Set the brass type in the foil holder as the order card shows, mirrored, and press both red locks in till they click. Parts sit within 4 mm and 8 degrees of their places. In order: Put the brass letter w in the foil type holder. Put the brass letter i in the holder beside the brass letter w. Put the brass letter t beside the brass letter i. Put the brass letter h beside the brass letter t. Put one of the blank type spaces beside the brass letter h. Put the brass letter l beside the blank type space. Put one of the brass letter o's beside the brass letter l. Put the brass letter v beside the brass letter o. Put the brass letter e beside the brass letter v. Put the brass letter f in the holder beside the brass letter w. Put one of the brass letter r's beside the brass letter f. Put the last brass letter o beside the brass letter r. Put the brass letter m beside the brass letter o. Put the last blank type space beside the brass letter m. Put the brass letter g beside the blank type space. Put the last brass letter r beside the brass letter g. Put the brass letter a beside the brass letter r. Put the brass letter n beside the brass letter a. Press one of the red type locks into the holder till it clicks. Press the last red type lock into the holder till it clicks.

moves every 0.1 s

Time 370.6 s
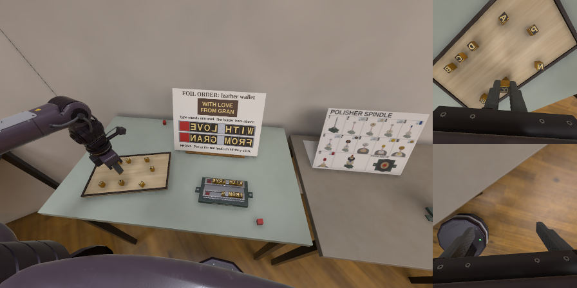C549 R664644241500600500582500443110e581621229 L404640340499600500582501442016e375550276 E511549

L560499487500463499500e510494520
L560499486500463499500e512494525
L560499487500462499500e517494530
L559500486500462500500
L559499487500463500500
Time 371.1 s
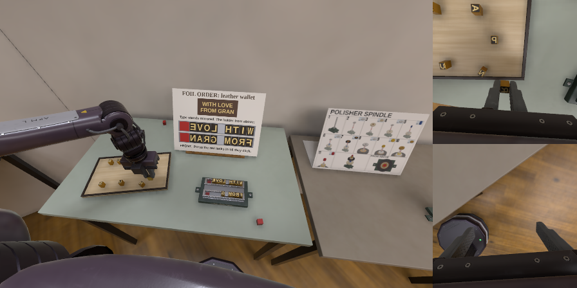C549 R664644241500600500582500443110e581622229 L437640333499600500600501509016e383548290 E511549

L559500486500463499500
L559499486500462499500
L559499487500462499500e541493538
L559499487501462499500e546491536
L558499488503463499500e549494532
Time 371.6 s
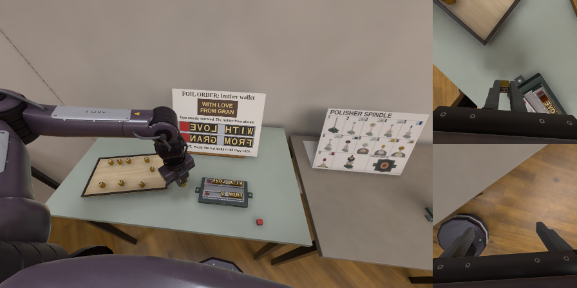C549 R664644241500600500582500443110e581621229 L470640326500600501570499572016e403546310 E511549

L558500488504463498500e552495528
L554501489505465497500e552498523
L547503490506470497500e549501517
L535507493506477497500e541497511
L522508496505484497500
